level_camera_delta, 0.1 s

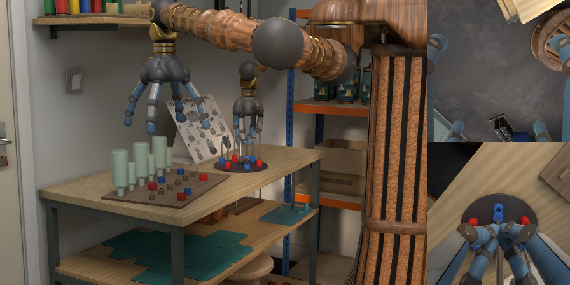R 136 408 2249, -1 100 5, -86 -4 50, 1, tips 0 -10 179, 10 0 179, 0 11 179, -11 0 179. L -127 222 1492, 0 100 0, 27 0 96, 195, tips 0 110 179, 110 0 179, 0 -110 179, -110 0 179. Base. Camera 1357, 0 18 98, 100 0 0

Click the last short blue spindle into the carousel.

R500501500500500500499t500510494i485499491m501486492r513500493 L501500500 B500500500
